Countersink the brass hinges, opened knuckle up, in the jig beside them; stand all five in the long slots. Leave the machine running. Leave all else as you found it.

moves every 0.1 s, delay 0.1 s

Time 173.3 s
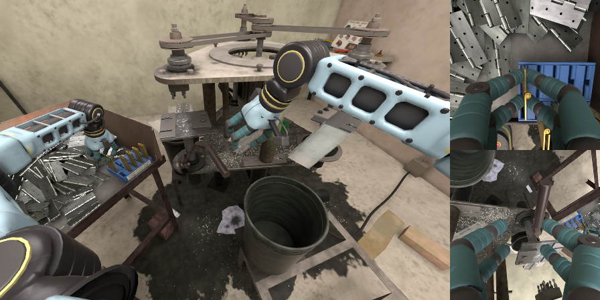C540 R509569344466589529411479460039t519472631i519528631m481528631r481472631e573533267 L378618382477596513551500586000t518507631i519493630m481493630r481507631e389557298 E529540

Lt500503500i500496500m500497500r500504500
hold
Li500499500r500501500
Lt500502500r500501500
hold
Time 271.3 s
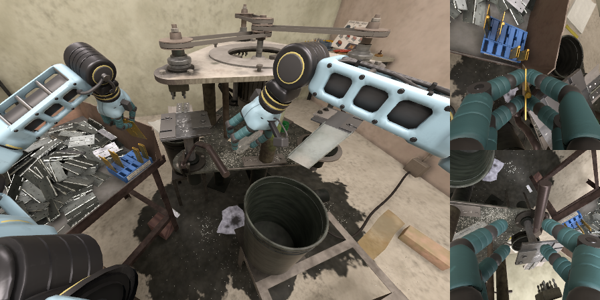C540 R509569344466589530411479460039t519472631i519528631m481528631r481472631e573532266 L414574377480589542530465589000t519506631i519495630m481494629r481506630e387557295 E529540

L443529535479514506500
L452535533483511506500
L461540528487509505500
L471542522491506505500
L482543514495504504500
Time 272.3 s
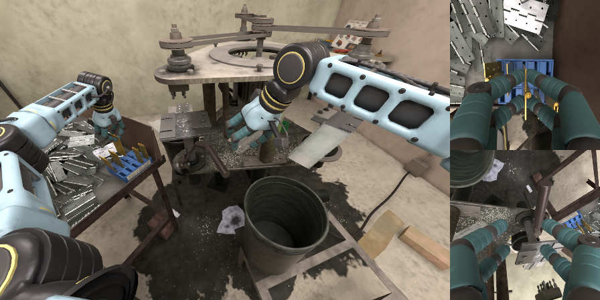C540 R509569344466589530411479460039t519472631i519528631m481528631r481472631e573532266 L387605394478597513552500586000t519506631i519495630m481494629r481506630e397554310 E529540

L501511498
hold
hold
hold
hold
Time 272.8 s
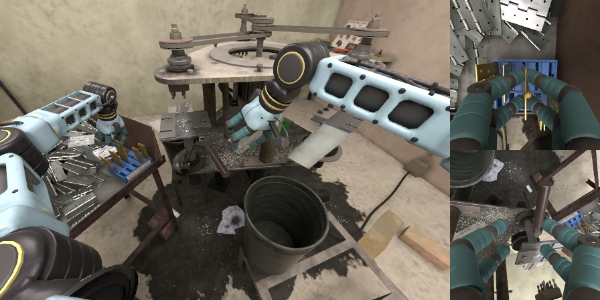C540 R509569344466589530411479460039t519472631i519528631m481528631r481472631e573532266 L387610394478597513552500586000t519506631i519495630m481494629r481506630e397555309 E529540

hold
hold
L500500499
L500502499
L500504500
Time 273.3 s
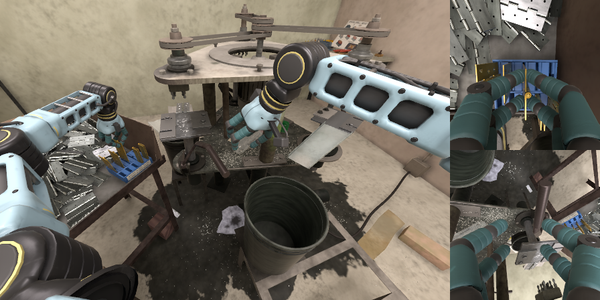C540 R509569344466589530411479460039t519472631i519528631m481528631r481472631e573532266 L387610394478597514552500586000t519506631i519495630m481494629r481506630e397555309 E529540

L500505499
L500505499
L500505499
L501505499
L501505498
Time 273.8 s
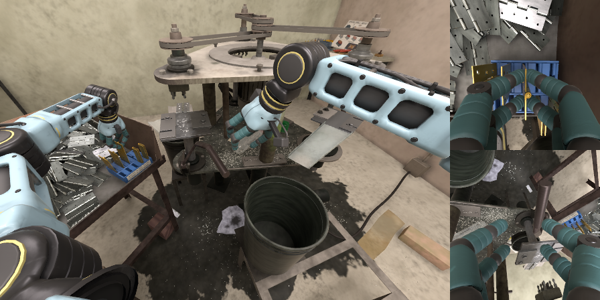C540 R509569344466589530411479460039t519472631i519528631m481528631r481472631e573532266 L386612394478597513552500586000t519506631i519495630m481494629r481506630e397555310 E529540

L501506498
L500506498
L500505499t500480488i500527482m500525485
L501505499
L501505498
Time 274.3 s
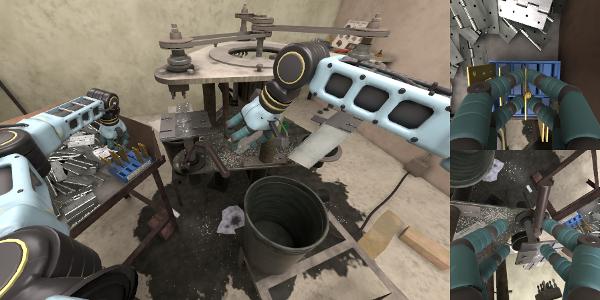C540 R509569344466589530411479460039t519472631i519528631m481528631r481472631e573532266 L386615394478597513552500586000t519506631i519495630m481494629r481506630e398555310 E529540

L501506498
L500506498
L500505499
L500505499
L501505499
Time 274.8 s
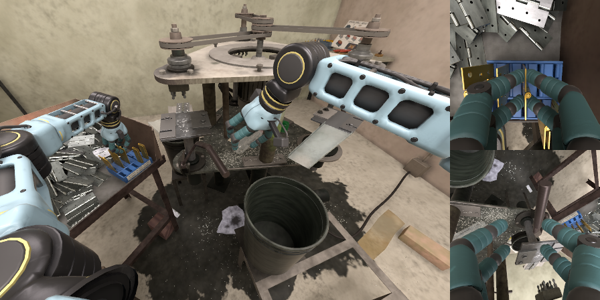C540 R509569344466589530411479460039t519472631i519528631m481528631r481472631e573532266 L386618394478597513552500586000t519506630i519495630m481494630r481506630e398556310 E529540

hold
L500498498
L500498499
hold
hold
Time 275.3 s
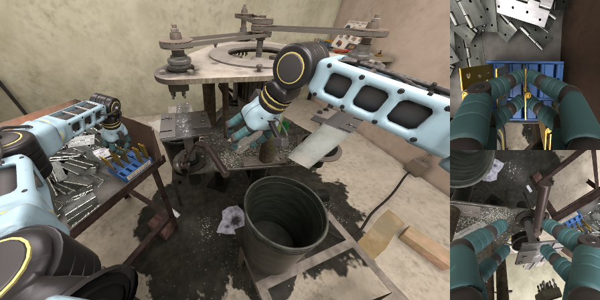C540 R509569344466589530411479460039t519472631i519528631m481528631r481472631e573532266 L386619395477596514552500586000t519506630i519495630m481494630r481506630e398556310 E529540

hold
hold
hold
Lt500485492i500521488m500519490r500478486
L501499498t500495497i500508496m500507497r500492496
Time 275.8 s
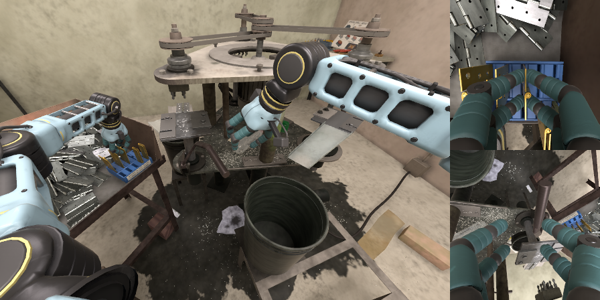C540 R509569344466589530411479460039t519472631i519528631m481528631r481472631e573532266 L386619395477596513552500586000t519506630i519495630m481494630r481506630e398556310 E529540

Lt500501500i500499500m500499500r500501500
Lt500503500i500497500m500497500r500503500
Lt500503500i500496500m500496500r500503500
hold
hold
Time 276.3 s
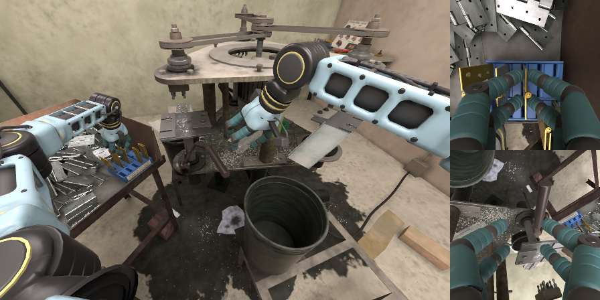C540 R509569344466589530411479460039t519472631i519528631m481528631r481472631e573532266 L386619394478597514552500586003t519510631i519491630m481491630r481510631e398556310 E529540

Lt500501500r500501500
Lt500501500i500498500r500501500
Lt500501500m500499501r500502500
Lt500501500
L500498499
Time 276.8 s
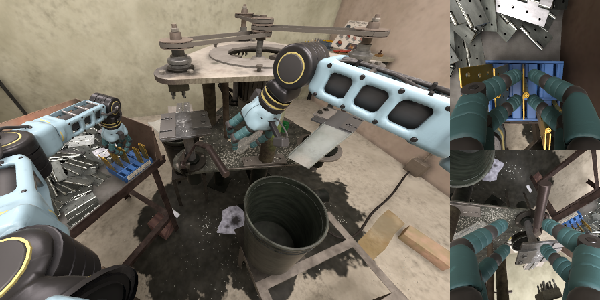C540 R509569344466589530411479460039t519472631i519528631m481528631r481472631e573532266 L386619394478597513552500586007t519511631i519489631m481489630r481511631e398556310 E529540

L500497499m500499500
L500492499
L501486498t500503500i500497500m500496500r500503500
L502479498
L504473498501500502500t500503500
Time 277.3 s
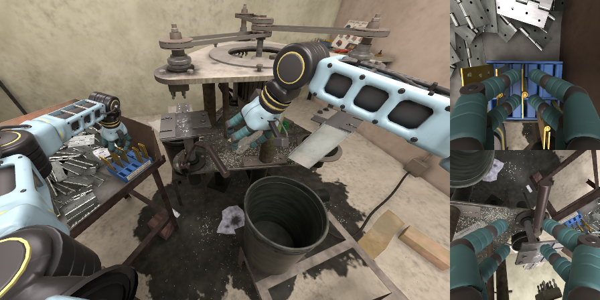C540 R509569344466589530411479460039t519472631i519528631m481528631r481472631e573532266 L386617394478597513552500586009t519513631i519487631m481487631r481513631e398556310 E529540

L511471499503500506500
L519472499506500510500
L528480498507500512500
L533489498507500511500
L533499498
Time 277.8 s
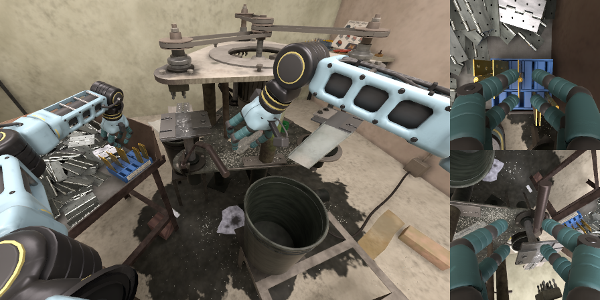C540 R509569344466589530411479460039t519472631i519528631m481528631r481472631e573532266 L392607394468593519552500586014t519516631i519485631m481484631r481515631e396555308 E529540

L528505498
L519505498
hold
hold
hold
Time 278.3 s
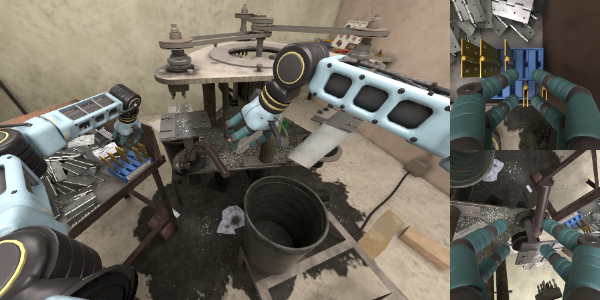C540 R509569344466589530411479460039t519472631i519528631m481528631r481472631e573532266 L400608394464591522552500586014t519516631i519485631m481484631r481515631e396555309 E529540

hold
hold
hold
hold
hold
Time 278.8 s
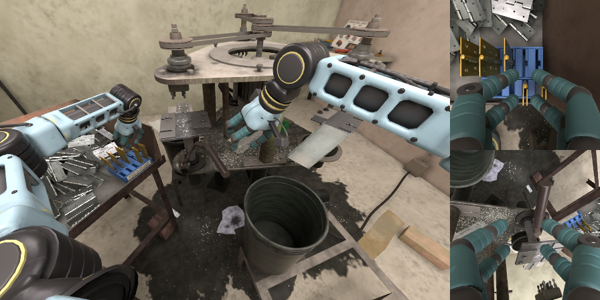C540 R509569344466589530411479460039t519472631i519528631m481528631r481472631e573532266 L401608394464591522552500586014t519516631i519485631m481484631r481515631e396555309 E529540

hold
hold
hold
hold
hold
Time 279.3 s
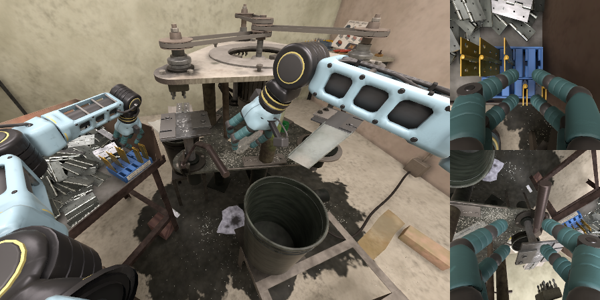C540 R509569344466589530411479460039t519472631i519528631m481528631r481472631e573532266 L401608394464591522552500586014t519516631i519485631m481484631r481515631e396555309 E529540

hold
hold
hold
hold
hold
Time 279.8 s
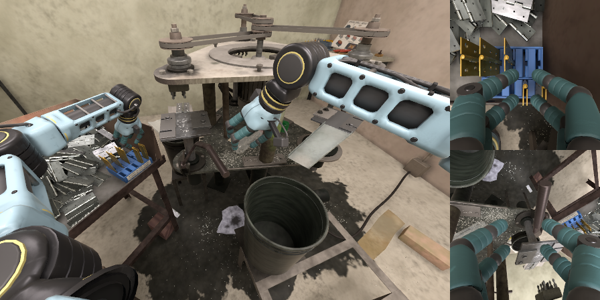C540 R509569344466589530411479460039t519472631i519528631m481528631r481472631e573532266 L401608394464591522552500586014t519516631i519485631m481484631r481515631e396555309 E529540

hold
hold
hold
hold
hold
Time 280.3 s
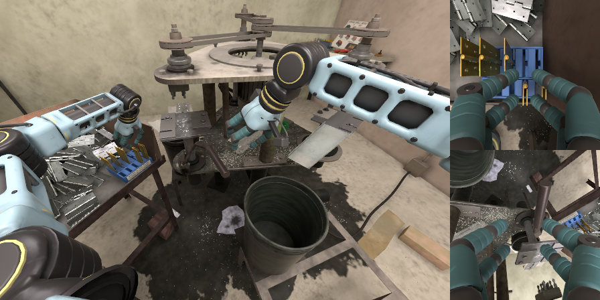C540 R509569344466589530411479460039t519472631i519528631m481528631r481472631e573532266 L401608394464591522552500586014t519516631i519485631m481484631r481515631e396555309 E529540

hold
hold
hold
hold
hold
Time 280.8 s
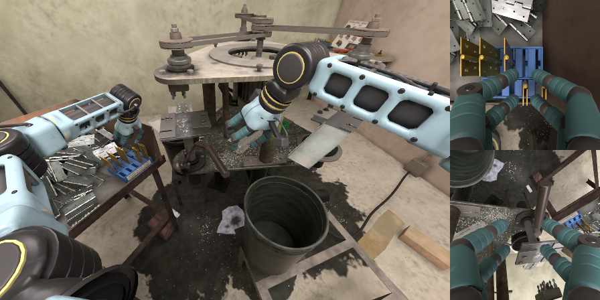C540 R509569344466589530411479460039t519472631i519528631m481528631r481472631e573532266 L401608394464591522552500586014t519516631i519485631m481484631r481515631e396555309 E529540

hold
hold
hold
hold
L503500497498500496500t500498500i500501500m500501500r500499500
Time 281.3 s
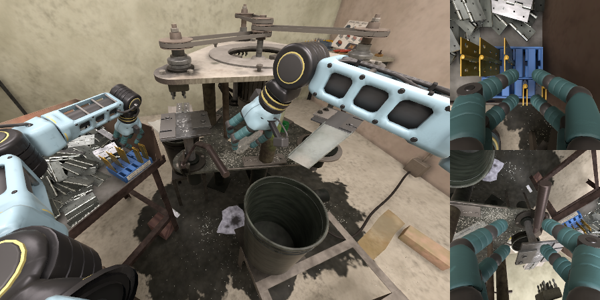C540 R509569344466589530411479460039t519472631i519528631m481528631r481472631e573532266 L401608394464591522552500586014t519516631i519485631m481484631r481515631e396555309 E529540

L506501496496500492500t500497499i500505498m500506498r500495498
L509503494492500487500t500501500i500499500m500501500r500499500
L511505493490500484500t500495498i500508497m500508497r500491497
L512507492489499482500t500501501i500498501m500498501r500502501
L512508492489499482500t500496499i500505498m500506498r500495498
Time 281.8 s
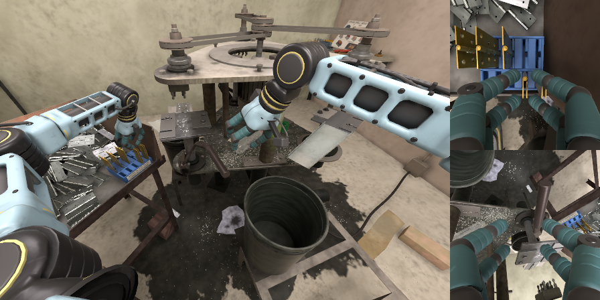C540 R509569344466589530411479460039t519472631i519528631m481528631r481472631e573532266 L403609393475595515552500586010t519514630i519488630m481488630r481512630e397555310 E529540

L510511493492500485500t500502501i500496502m500496502r500504502
L507514495495500490500
L503516497
L501515498
L501512499r500501500
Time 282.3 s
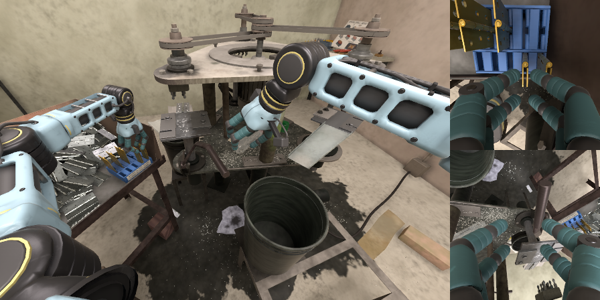C540 R509569344466589530411479460039t519472631i519528631m481528631r481472631e573532266 L407614391492600505551500586011t519514631i519486631m481487631r481513631e399555312 E529540

L500509499
hold
L500502499
hold
Lt500496500i500505500m500505500r500495500
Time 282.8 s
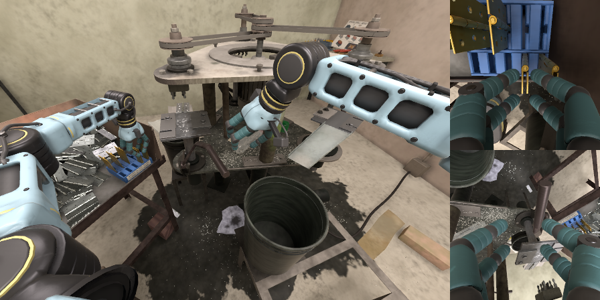C540 R509569344466589530411479460039t519472631i519528631m481528631r481472631e573532266 L407618391493600504551500586012t519514631i519486631m481486631r481514631e400556312 E529540

hold
Lt500496500i500505500m500506500r500495500
Lt500500501i500501500m500506500r500495500
Lt500501500m500506500r500495500
Lt500496498i500507497m500506497r500495497
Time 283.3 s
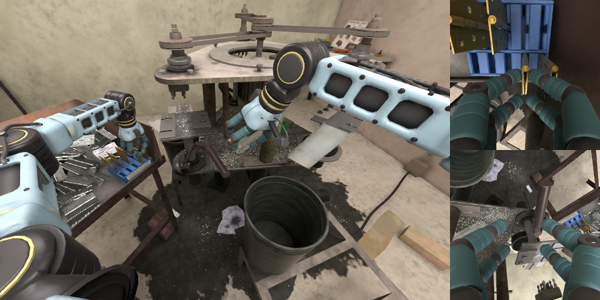C540 R509569344466589530411479460039t519472631i519528631m481528631r481472631e573532266 L407618391493600504551500586006t519511631i519489631m481493631r481508631e400556312 E529540

Lt500488494i500519491m500516490r500484491
Lt500481490i500528483m500526482r500474483
Lt500480489i500529481m500527481r500473481
Lt500481490r500473482
L501498498m500526482
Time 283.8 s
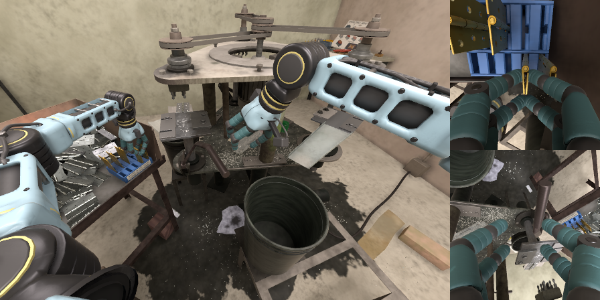C540 R509569344466589530411479460039t519472631i519528631m481528631r481472631e573532266 L407618391493600504551500586001t519509630i519492630m481496630r481505630e400556312 E529540

L501495498
L501490498
L500483499
L500477499
L500474499
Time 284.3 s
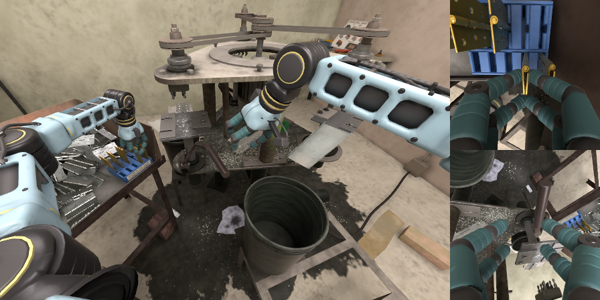C540 R509569344466589530411479460039t519472631i519528631m481528631r481472631e573532266 L407616390493600504551500586000t519509630i519492630m481495630r481505630e399556312 E529540

L501475498
L501482498
hold
hold
hold
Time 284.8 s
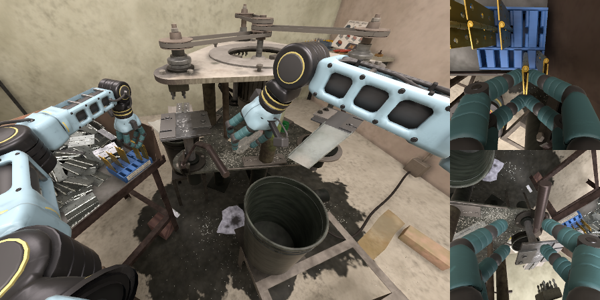C540 R509569344466589530411479460039t519472631i519528631m481528631r481472631e573532266 L407609390493600504551500586000t519509630i519492630m481495630r481505630e399555312 E529540

L500498499
hold
hold
L501487498
L503474497
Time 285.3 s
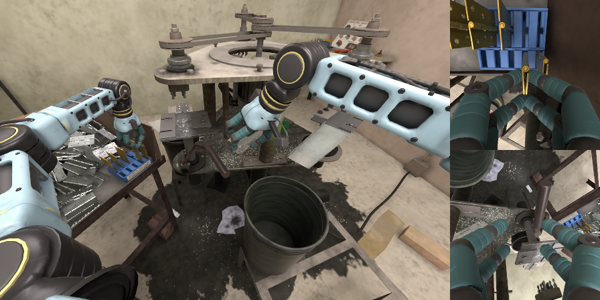C540 R509569344466589530411479460039t519472631i519528631m481528631r481472631e573532266 L407608391493600504551500586000t519509630i519492630m481495630r481505630e399555312 E529540

L506453496501500500500
L511438495503498500500
L519433492508496499500
L529436487514492498500
L540447475522487497500
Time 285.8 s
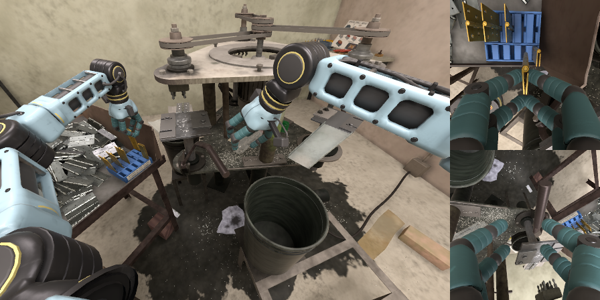C540 R509569344466589530411479460039t519472631i519528631m481528631r481472631e573532266 L411589389493599509549495587000t519509630i519492630m481495630r481505630e398551310 E529540

L549459462528483495500
L555470449533481494500
Re498500501 L559478443535480493500e472517457
L561485445536479493500
L562492455537479492500
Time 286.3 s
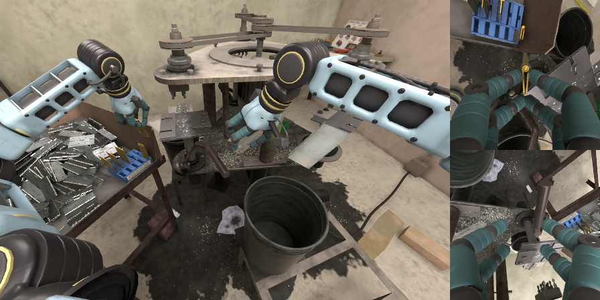C540 R509569344466589529411479460039t519472631i519528631m481528631r481472631e573532266 L428575377492590542530462587000t519509630i519492630m481495630r481505630e388554298 E529540

L563504479537479492500
L563514502537479491500
L561521521536480492500
L556525529534482492500
L544529529529486494500
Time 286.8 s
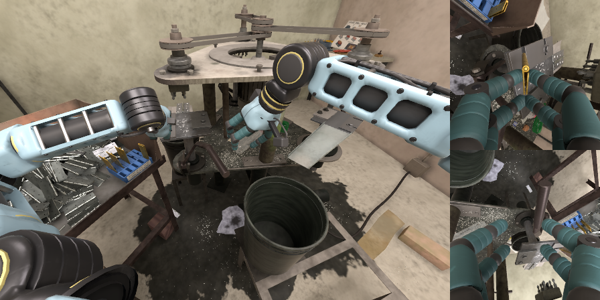C540 R509569344466589530411479460039t519472631i519528631m481528631r481472631e573532267 L451576371481561577501422562000t519509630i519492630m481495630r481505630e391554302 E529540

L531531524522490495500
L517532516514494497500
L507531509508497499500
L502528504
L500524501e504502505
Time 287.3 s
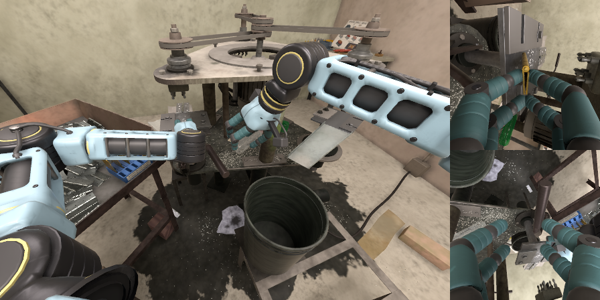C540 R509569344466589530411479460039t519472631i519528631m481528631r481472631e572532266 L463589381472538588489407536000t519509630i519492630m481495630r481505630e404556316 E529540

L499519499500500500500e504499504
L499514499t500483491i500530480e503496503
Le502497502
L500504499t500488495i500524487m500520488r500479488
L500501499t500496498i500509496m500507496r500493496
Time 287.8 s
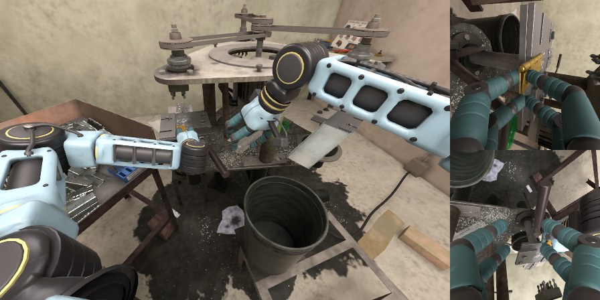C540 R509569344466589530411479460039t519472631i519528631m481528631r481472631e572532266 L462595381472537589489407535000t519507629i519491631m481495630r481505630e405556317 E529540

Lt500501500i500499499m500499500r500501500
Lt500504500i500497499m500497500r500503500
Lt500505500i500496499m500496500r500505500
Lt500510501i500493499m500490500r500509500
Lt500509502i500495500m500491501r500508501
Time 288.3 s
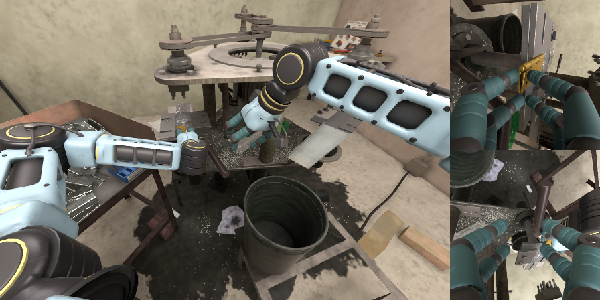C540 R509569344466589530411479460039t519472631i519528631m481528631r481472631e573532266 L462596381472537588489407536010t519512629i519486631m481491630r481510630e405556317 E529540

Lt500504502m500493501r500506501
hold
Lm500497500r500502500
Lm500497500
Lm500496500r500501500
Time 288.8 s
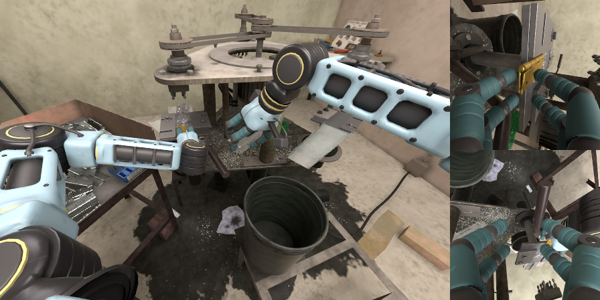C540 R509569344466589530411479460039t519472631i519528631m481528631r481472631e573532266 L462596381472537588488407536019t519518631i519482631m481484631r481517631e405556317 E529540

Lm500496501
hold
Lm500496501
Lm500496501
hold
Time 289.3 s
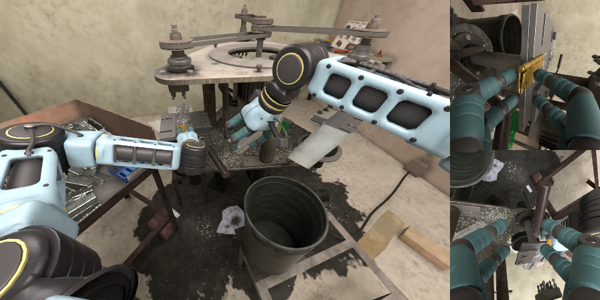C540 R509569344466589530411479460039t519472631i519528631m481528631r481472631e573532266 L462596381472537588488407536019t519518631i519482631m481483630r481517631e405556317 E529540

hold
L501500497
L501500493m500495502
L501498487
L501495481
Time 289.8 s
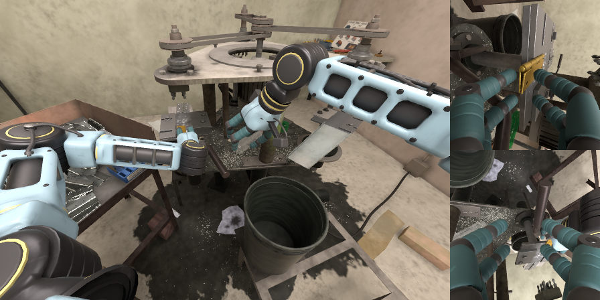C540 R509569344466589530411479460039t519472631i519528631m481528631r481472631e573532266 L462596381472537588488407536019t519518631i519482631m481482631r481517631e405556317 E529540

L500490479499502504500
L498485481497506512500m500501499
L496482486493512524500m500503499
L495482491489518536500
L494483495487522545500
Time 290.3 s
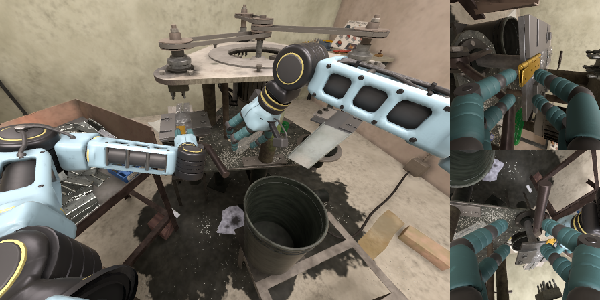C540 R509569344466589530411479460039t519472631i519528631m481528631r481472631e573532266 L462592374473537589500408539019t519518631i519482631m481480632r481517631e403555315 E529540

L494485497486524548500t500499500i500501500m500502499r500499500
L495486499486525550500t500497499i500504499m500505498r500497499
L495487502485525551500t500491497i500514495m500515495r500486495
L498489508485526552500t500497499i500505499m500505499r500495499
Re498501501 L500491515485526552500t500491496i500514494m500514494r500486494e499494498
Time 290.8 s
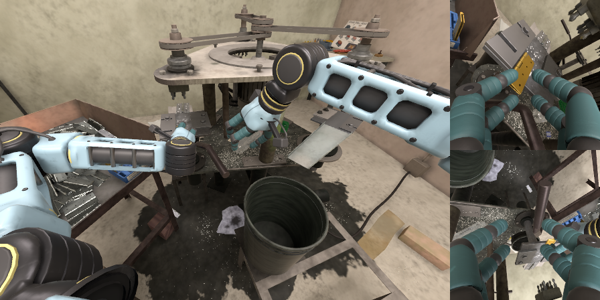C540 R509569344466589530411479460039t519472631i519528631m481528631r481472631e573532266 L460586373478538590571443542007t519512629i519489629m481489629r481511629e397554310 E529540

L503494518487524547500t500500501i500501500m500501500r500499500
L503496517489519539500t500494498i500510496m500510496r500491496
L503497511492513527500t500503502i500498502m500499502r500501502
L501498506t500505503i500491504m500493504r500507504
Lt500505502
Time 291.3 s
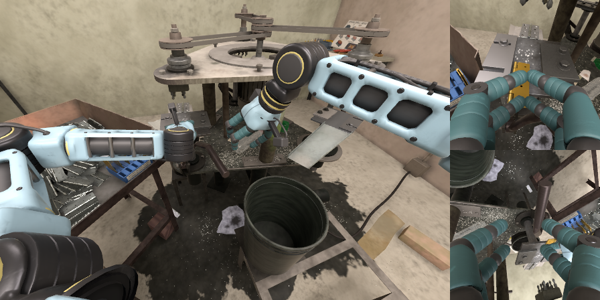C540 R509569344466589530411479460039t519472631i519528631m481528631r481472631e572532266 L460584380480541589597497524000t519510629i519494628m481493629r481507628e398552311 E529540

Lm500494502
Lt500501500
hold
Lr500501500
hold
